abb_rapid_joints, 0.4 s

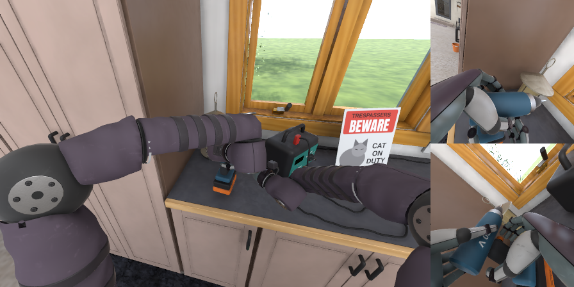R joints -30 26 -23 111 125 48 -63, 598 106 194, 9 99 -4, 100 -9 3, 76, tips 15 -4 140, 21 88 140, 4 87 140, -12 88 136, -27 90 120. L joints -17 13 19 102 94 -76 -17, 612 111 240, 82 -9 -56, -10 -99 0, 46, tips 14 -11 140, 20 -74 141, 3 -70 141, -13 -65 136, -28 -66 121. Torso joints 475. Camera 61 21 605, 82 20 -54, 24 -97 0
T_ROB_R: MoveAbsJ [-29.7,25.8,-22.8,110.6,124.8,48.0,-62.5], vmax, fine, tool0;
T_ROB_R: g_MoveTo 76.4;
T_ROB_R: Set_thumb [15.4,-3.6,139.7];
T_ROB_R: Set_index [21.0,88.4,140.2];
T_ROB_R: Set_middle [3.6,87.1,140.2];
T_ROB_R: Set_ring [-12.4,88.0,136.0];
T_ROB_R: Set_little [-27.1,90.1,120.4];
T_ROB_L: MoveAbsJ [-17.3,13.0,19.4,101.8,94.3,-75.7,-16.9], vmax, fine, tool0;
T_ROB_L: g_MoveTo 46.2;
T_ROB_L: Set_thumb [14.4,-10.6,139.8];
T_ROB_L: Set_index [20.4,-73.8,141.1];
T_ROB_L: Set_middle [3.4,-70.0,140.7];
T_ROB_L: Set_ring [-13.2,-64.9,136.3];
T_ROB_L: Set_little [-27.8,-66.4,120.6];
Set_torso [474.7];

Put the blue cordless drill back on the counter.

T_ROB_R: MoveAbsJ [-26.3,21.9,-24.4,112.3,117.9,50.2,-58.8], vmax, fine, tool0;
T_ROB_R: Set_index [21.0,88.2,140.2];
T_ROB_R: Set_middle [3.6,87.2,140.1];
T_ROB_R: Set_ring [-12.4,87.4,136.1];
T_ROB_R: Set_little [-27.0,90.4,120.4];
T_ROB_L: MoveAbsJ [-17.4,12.7,19.5,101.8,94.4,-75.9,-17.3], vmax, fine, tool0;
T_ROB_L: g_MoveTo 30.9;
T_ROB_L: Set_thumb [19.5,-44.6,131.8];
T_ROB_L: Set_index [19.8,-50.9,134.9];
T_ROB_L: Set_middle [4.4,-56.9,134.9];
T_ROB_L: Set_ring [-13.1,-63.5,136.0];
T_ROB_L: Set_little [-27.8,-66.5,120.6];
